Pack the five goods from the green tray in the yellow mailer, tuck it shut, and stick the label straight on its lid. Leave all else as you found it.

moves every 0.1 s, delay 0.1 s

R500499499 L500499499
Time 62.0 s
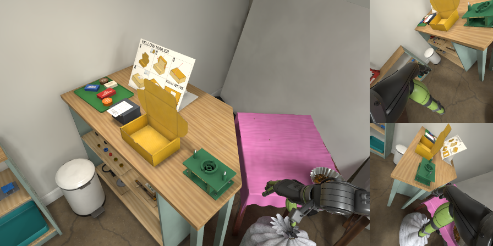C542 R571674349500600500453500588096t515488623i521606624m504606625r487607622l472604602e655622300 L466676301500600500546500411096t515512623i521394624m504394625r487393622l472396602e435660223

R500497499 L500497499
R500492500e500493500 L500493500e500493500
R501486500e500486500 L500486500e500486500
R500481500e500481500 L500480500e500481500
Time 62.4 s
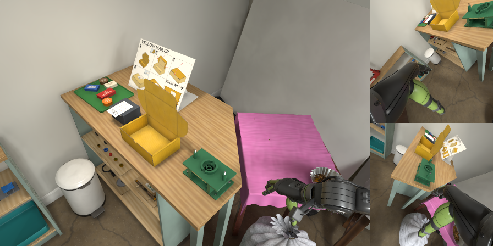C542 R571672349500600500453500588096t515488623i521606624m504606625r487607622l472604602e655621300 L466673301500600499546499411096t515512623i521394624m504394625r487393622l472396602e435658223

R500476499e500480499 L500476499e500479501
R500474499e500479499 L501474499e501478502
R501477499e500480500 L501477499e500479501
R501479500e500480500 L501479500e500480500
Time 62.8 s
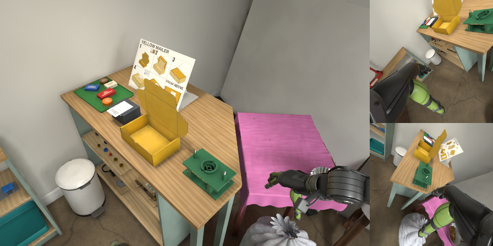C542 R571662349500600500453500588096t515488623i521606624m504606625r487607622l472604602e655612299 L466663301500600499546499411096t515512623i521394624m504394625r487393622l472396602e435649223

R500480500e500480500 L500480500e500481500
R500480499e500480500 L500480499e500480500
R500479499e500479500 L500479499e500480499
R500479499e500480500 L500479499e500480500
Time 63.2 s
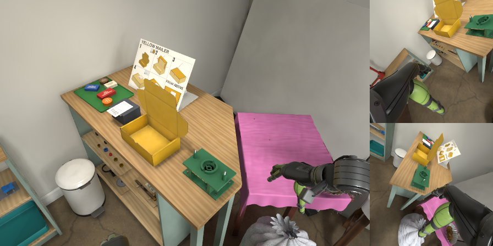C542 R571653349500600500453500588096t515488623i521606624m504606625r487607622l472604602e655603299 L466654301500600499546499411096t515512623i521394624m504394625r487393622l472396602e435640223

R500480499e500481500 L501480499e500481500
R501480499e500481500 L501480499e500481500
R501480499e500480500 L501480499e500480500
R500480499e500480500 L500480499e500480500
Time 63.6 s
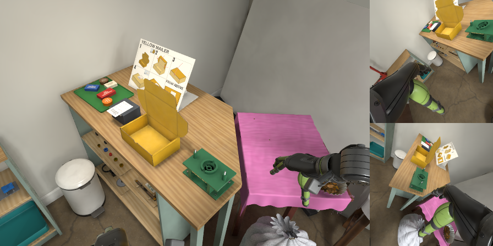C542 R571644349500600500453500588096t515488623i521606624m504606625r487607622l472604602e655594299 L466645301500600499546499411096t515512623i521394624m504394625r487393622l472396602e435632223

R500481499e500481501 L500480499e500481499
R501485499e501482501 L500485499e499483499
R501491499e501487501 L501491499e499488498
hold
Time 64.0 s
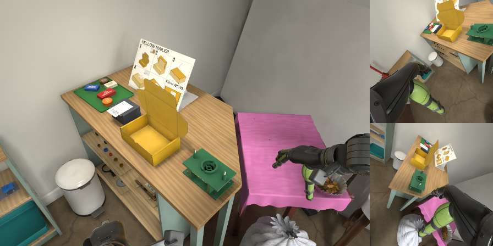C542 R571637349500600500453500588096t515488623i521606624m504606625r487607622l472604602e655586299 L466638301500600500546499411096t515512623i521394624m504394625r487393622l472396602e435623223

hold
hold
hold
hold
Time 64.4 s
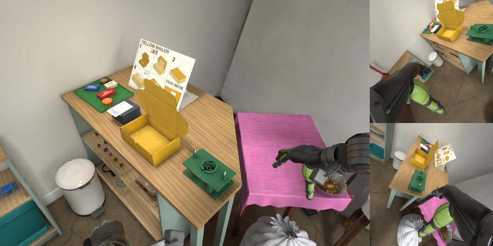C542 R571637349500600500453500588096t515488623i521606624m504606625r487607622l472604602e655585300 L466638301500600500546499411096t515512623i521394624m504394625r487393622l472396602e435622223

R500498499
B502503498
B504507495
B506511492
L497500499 B508515489
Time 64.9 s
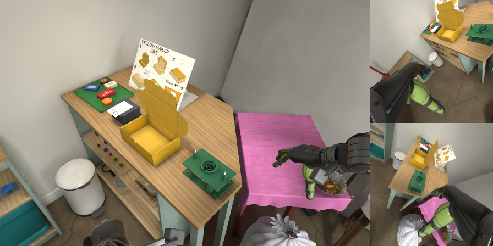C542 R571637349500600500454500589096t515488623i521606624m504606625r487607622l472604602e654585299 L466638302500600499545500411096t515512623i521394624m504394625r487393622l472396602e433622224

B510519486
B512522484
B514526481
B516529479
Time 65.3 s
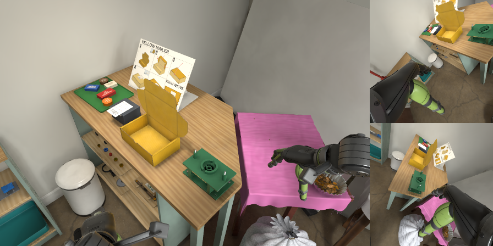C542 R566637349500600500457500590096t515488623i521606624m504606625r487607622l472604602e647585296 L459638306500600500541500409096t515512623i521394624m504394625r487393622l472396602e424622229

B519532476
B520535474
B522539471
B524542469
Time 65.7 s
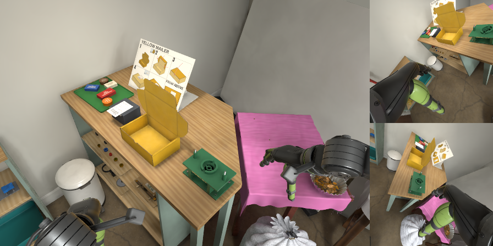C542 R559637350500600500464500593096t515488623i521606624m504606625r487607622l472604602e636585290 L449638314500600499535499406096t515512623i521394624m504394625r487393622l472396602e409622240

B525544468
B526547466
B528550463
B530551461
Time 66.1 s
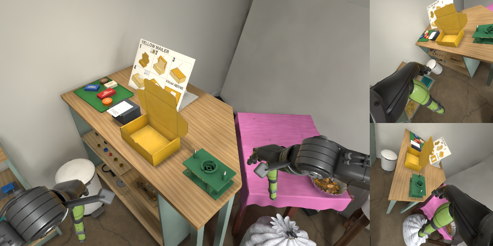C542 R549637351500600500473500596096t515488623i521606624m504606625r487607622l472604602e620585284 L436638326500600499525499403096t515512623i521394624m504394625r487393622l472396602e388622257

B532554460
B533556459
B534558457
B534559456
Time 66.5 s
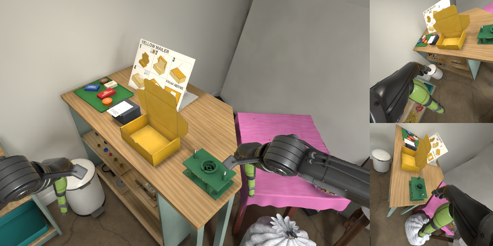C542 R537637354500600500485500599096t515488623i521606624m504606625r487607622l472604602e599585279 L422638343500600500513500401096t515512623i521394624m504394625r487393622l472396602e366622280

B535561455
B536561454
B537562453
B537563453
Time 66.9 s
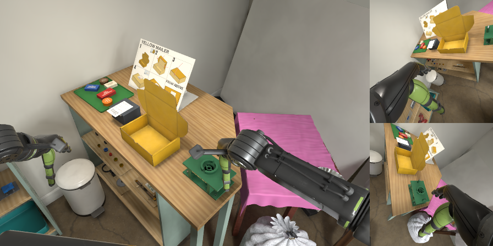C542 R524637358500600500499500600096t515488623i521606624m504606625r487607622l472604602e575585276 L408638364500600500499500400096t515512623i521394624m504394625r487393622l472396602e345622310

B537563453
B538564453
B538564453
B537563453
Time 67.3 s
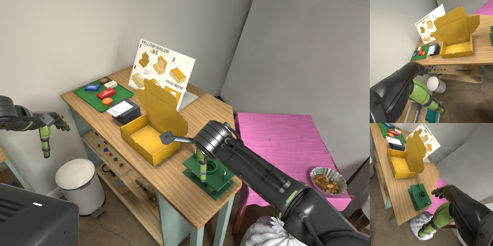C542 R511637366500600500514500599096t515488623i521606624m504606625r487607622l472604602e549585276 L398638388500600500484499401096t515512623i521394624m504394625r487393622l472396602e327622344

B537563453
B537562454
B536561454
B535561454
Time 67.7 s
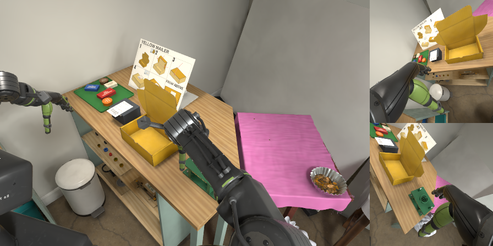C542 R499637375500600500528500596096t515488623i521606624m504606625r487607622l472604602e524585281 L390638414500600499470499405096t515512623i521394624m504394625r487393622l472396602e314622380

B535560456
B534558457
B532555459
B532554460
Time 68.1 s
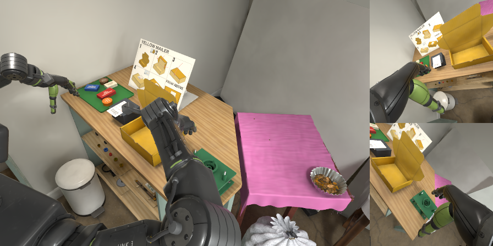C542 R489637385501600500541500591096t515488623i521606624m504606625r487607622l472604602e502585288 L387638439500600499457499410096t515512623i521394624m504394625r487393622l472396602e307622415

B531552461
B528550463
B527548464
B526545467
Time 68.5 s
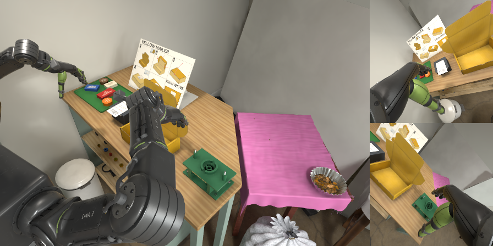C542 R483637395500600500552500585096t515488623i521606624m504606625r487607622l472604602e482585297 L388638460500600499447499415096t515512623i521394624m504394625r487393622l472396602e304622447

B524543469
B522539471
B521536473
B519532476
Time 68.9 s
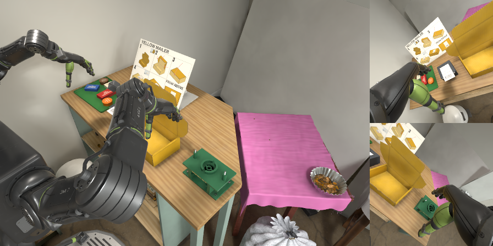C542 R477637404500600500560500580096t515488623i521606624m504606625r487607622l472604602e468585306 L389638478500600499439499421096t515512623i521394624m504394625r487393622l472396602e305622473

B516529478
B514527480
B513523484
B511519486
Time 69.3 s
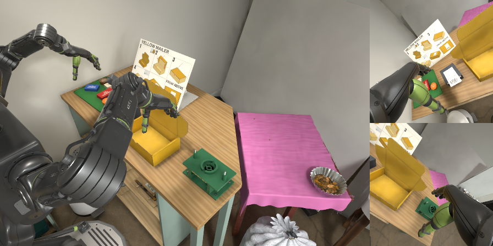C542 R475637410500600500566500576096t515488623i521606624m504606625r487607622l472604602e458585313 L392638490500600499433499426096t515512623i521394624m504394625r487393622l472396602e308622491

B508515489
B506512491
B505508494
B502504497
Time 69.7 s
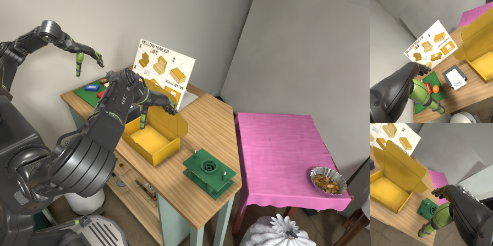C542 R473637413500600500568500573096t515488623i521606624m504606625r487607622l472604602e453585317 L393638497500600499431499428096t515512623i521394624m504394625r487393622l472396602e309622500

hold
hold
hold
hold
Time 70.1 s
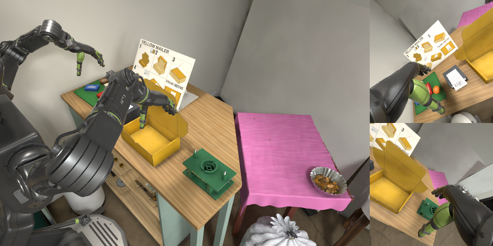C542 R473637413500600500569500573096t515488623i521606624m504606625r487607622l472604602e453585318 L394638497500600500430499428096t515512623i521394624m504394625r487393622l472396602e310622502

hold
hold
hold
hold
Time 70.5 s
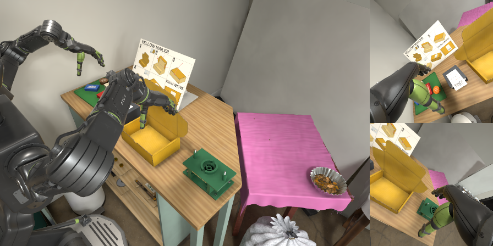C542 R473637413500600500569500573096t515488623i521606624m504606625r487607622l472604602e453585318 L394638497500600500430499428096t515512623i521394624m504394625r487393622l472396602e310622501

hold
R502499498501501501500
R506500497503502502500
R509501495506502502500
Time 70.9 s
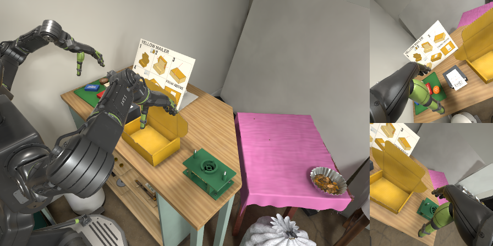C542 R474637413499600501569500572096t515488623i521606624m504606625r487607622l472604602e453585318 L394638497500600500430499428096t515512623i521394624m504394625r487393622l472396602e310622501

R513501492508503503500
R516503490509504505500
R519506489511505506500
R521509489512506507500
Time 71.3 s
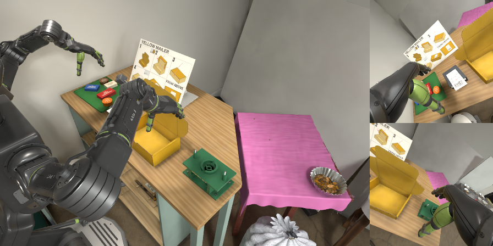C542 R480639410493599514573495568096t515488623i521606624m504606625r487607622l472604602e456593311 L394638497500600500430499428096t515512623i521394624m504394625r487393622l472396602e310622501

R521512490513506508500
R520516491514506509500
R518520492514505509500
R516524495515505510500
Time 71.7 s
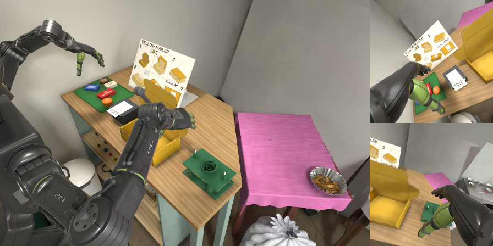C542 R490645407483592535580493560096t515488623i521606624m504606625r487607622l472604602e460610302 L394638497500600500430499428096t515512623i521394624m504394625r487393622l472396602e310622501

R513526499515505510500
R508527502514504510500
R504527506513503510500e500550499
R501527510513503510500e499550504
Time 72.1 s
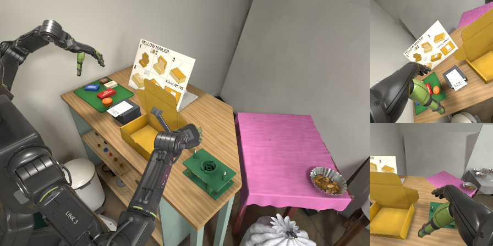C542 R495657407472578555585494552096t515488623i521606624m504606625r487607622l472604602e462635297 L394638497500600500430499428096t515512623i521394624m504394625r487393622l472396602e310622501

R498526513512502510500e498549507
R495523515511501509500e497544510
R493520516510501508500e496539511
R492516515508501506500e495533510
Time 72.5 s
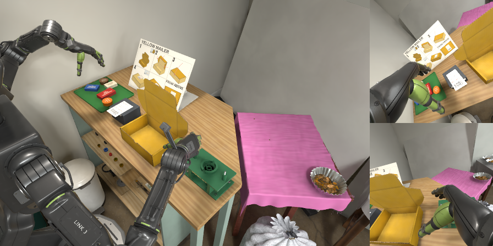C542 R494668414463562569587498549096t515488623i521606624m504606625r487607622l472604602e461656300 L394638497500600500430499428096t515512623i521394624m504394625r487393622l472396602e310622501

R492513513507500505500e495527510
R492509511505500504500e496521509
R494505508504500503500
R496502504
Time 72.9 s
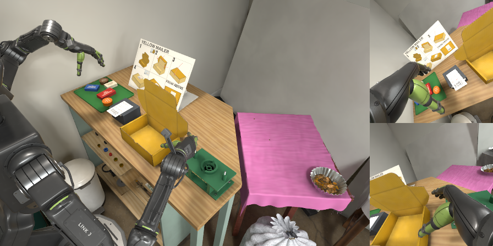C542 R491673419459553574587500549096t515488623i521606624m504606625r487607622l472604602e459669304 L394638497500600500430499428096t515512623i521394624m504394625r487393622l472396602e310622501

R498501501
hold
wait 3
R499498499
R498497499
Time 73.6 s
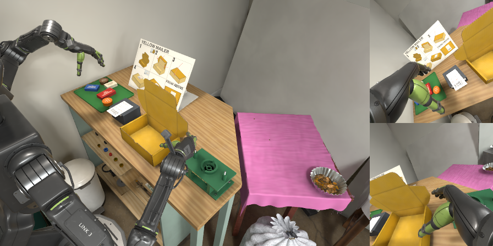C542 R491674420458552575587500549096t515488623i521606624m504606625r487607622l472604602e458670305 L394638497500600500430499428096t515512623i521394624m504394625r487393622l472396602e310622501

hold
hold
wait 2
Li501500500r500511501l500502501
Li502500500m501500500r500542494l502524507
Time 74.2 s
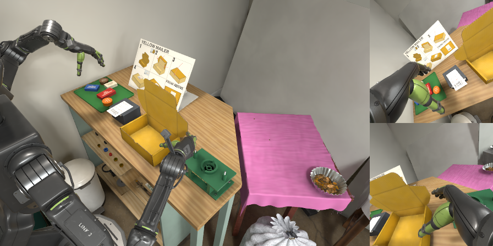C542 R491674420458552575587500549096t515488623i521606624m504606625r487607622l472604602e459670305 L394638497500600500430499428096t515512623i521394624m504394625r487393622l472396602e310622501

Li502500500m502500500r502563467l506554496
Lr503549448l507560468
Lr502521458l505536455
Ll501510466
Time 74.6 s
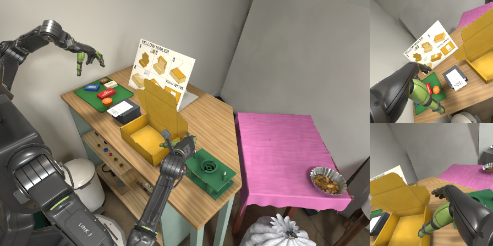C542 R491674420458552575587500549096t515488623i521606624m504606625r487607622l472604602e458670305 L394638497500600500430499428096t515512623i523395624m506394625r489458589l477452596e310622501

hold
Lt500499500i500501500m500501500r500499495l500499495
L498509506t500488501i500513501m500512500l501499497
L496524516500499500500t500491501i501508501
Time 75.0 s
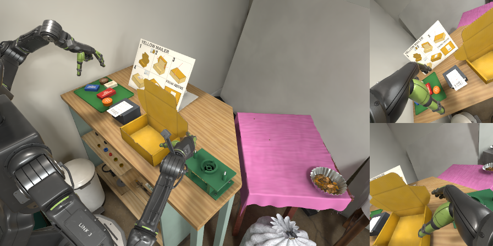C542 R491674420458552575587500549096t515488623i521606624m504606625r487607622l472604602e459670305 L394638497500600500430499428096t515512623i523395624m506394625r490460569l478462562e310622501

L494537524500498500500t500493501i501506500m500510500
L493543528m501500500
L493546530500498499500t500491501i500504501m500502500r500500499l500500499
L493546530t500498500i500501500m500501500r500501500
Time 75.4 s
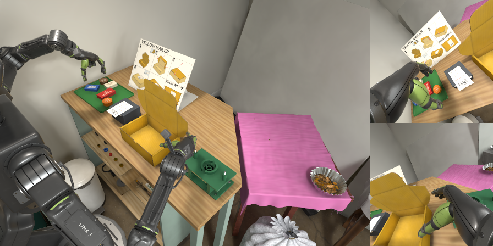C542 R491674420458552575587500549096t515488623i521606624m504606625r487607622l472604602e459670305 L392653507499600499432499427081t515502625i524405625m506406625r490460566l479461560e303630501

L494546529501498500500t500493501i499505501m500506500r500500499l500500499
L494546529501498500500t500502500i500498500m500501500r500500501l500500501
L494544530500498499500t500494500i500502500m500503500r500500499l500500499e491511497
L493541532t500504499i500497499m500499500r500500501l500500501
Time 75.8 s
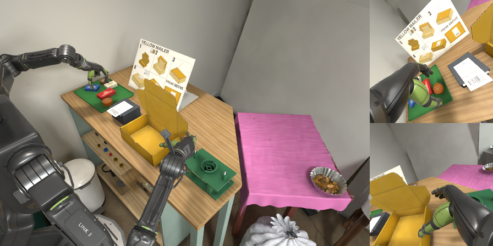C542 R491674420458552575587500549096t515488623i521606624m504606625r487607622l472604602e458670305 L390675520499600500434499425072t515496625i524408626m506409625r490460565l479461559e297638500

L493535531501498499500t500497500i500502500m500502500r500500499l500500499
L494528529t500504499i500500499m500498500r500500501l500500501
L496518522i500501500
L498508511i500499500
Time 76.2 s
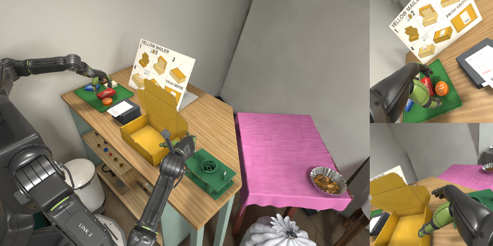C542 R491673420458552575587500549096t515488623i521606624m504606625r487607622l472604602e459671305 L387691534500600500436500424072t515496625i524408626m506410625r490460565l478461559e295643499

L499502502
hold
hold
hold
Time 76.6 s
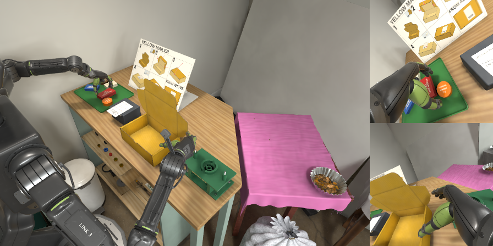C542 R491673420458552575587500549096t515488623i521606624m504606625r487607622l472604602e459671305 L386693537500600500436500423076t515499624i524407625m506408625r490460566l478461560e295643499

hold
hold
L499498499
hold
L499498499
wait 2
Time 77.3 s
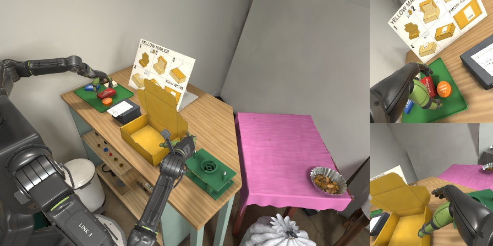C542 R491673420458552575587500549096t515488623i521606624m504606625r487607622l472604602e459671305 L386693537500600500436500423076t515499624i524407625m506408625r490460566l478461560e295643499

L499511500
L500524500
L500528499
L500525500
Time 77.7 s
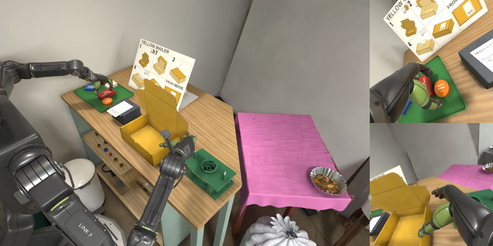C542 R491674420458552575587500549096t515488623i521606624m504606625r487607622l472604602e459671305 L386700537500600500436500424076t515499624i524407625m506408625r490460566l478461560e295645499

L499522500
L499518499
L500515499
L499514499
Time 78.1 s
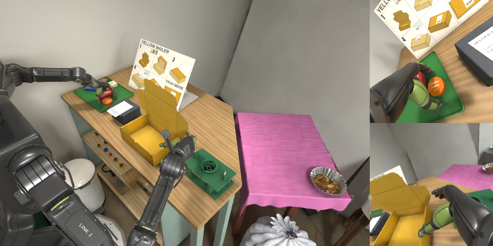C542 R491673420458552575587500549096t515488623i521606624m504606625r487607622l472604602e459671305 L387710537500600500436500423076t515499624i524407625m506408625r490460566l478461560e296648499

L499508500
hold
hold
L500499499
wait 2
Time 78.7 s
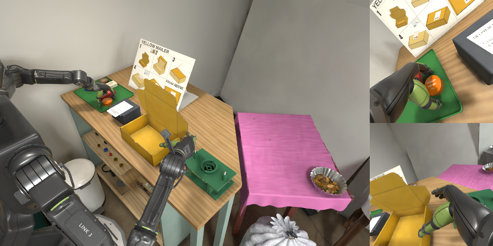C542 R491673420458552575587500549096t515488623i521606624m504606625r487607622l472604602e459671305 L387713537500600500436500423076t515499624i524407625m506408625r490460566l478461560e297650499

L499499500t500493500i500505500m500506500
Lt500487500i500512500m500512500
Lt500487500i500511500m500512500
Lt500489500i500511500m500511500
Lt500498500i500500499m500501500r500500499l501500499
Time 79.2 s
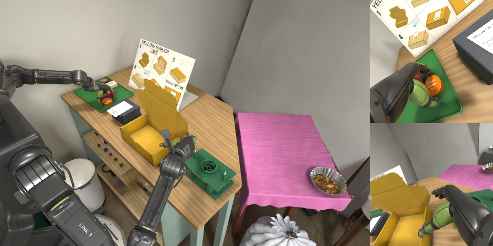C542 R491673420458552575587500549096t515488623i521606624m504606625r487607622l472604602e459671305 L387713537500600500436500423055t515488624i524418626m506418625r490460566l478461560e297650499

Lt500492500i500501500m500502499r500500497l501500498
Lt501486498i499503499m500504498l501500497
Li499505500r500500497
L500497499t501486498i499508499m500509498r500500497l501500497
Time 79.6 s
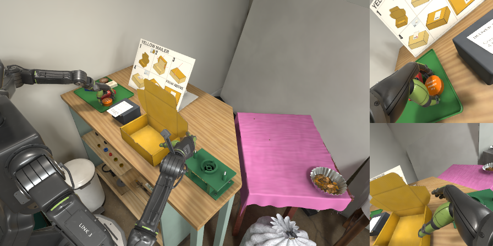C542 R491673420458552575587500549096t515488623i521606624m504606625r487607622l472604602e459671305 L386713537500600500436500423052t515486624i524418625m506419625r490460564l479461558e297650499

L499485499i499509500m500510499r500500497e500491501
L499472499r500500497l500500498
L500462498500501500500r500500497l500500498
L501458495500503500500
